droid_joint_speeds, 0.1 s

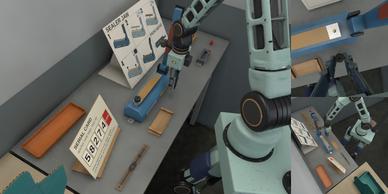R joints 68 31 9 121 -10 29 -26, 234 -359 79, 0 -1 -100, -42 -91 1, 25. Torso joints 385. Base. Camera 359 462 841, -1 -69 -72, -99 -7 8

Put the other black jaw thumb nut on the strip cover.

[0.08, -0.33, 0.13, -0.21, 0.09, 0.58, -0.25, 0.89, -0.001, 0.000, 0.000, 0.00]
